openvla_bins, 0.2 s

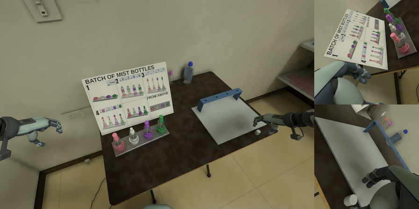R 530 121 704, 0 67 74, -61 -59 53, 51, tips 12 7 105, 20 71 106, 5 71 105, -8 34 55. L -382 117 500, -1 67 74, -50 64 -58, 49, tips 12 -8 104, 20 -70 105, 5 -70 105, -8 -34 55. Base. Head 0 48. Camera 661, 0 -67 -74

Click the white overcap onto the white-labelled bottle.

128 128 128 128 128 128 162 128 128 128 128 128 128 128 128 128 128 128 128 128 128 128 128 128 128 157 128 128 128 128 128 128 128 128 128 128 128 128 128 128 128 128 128
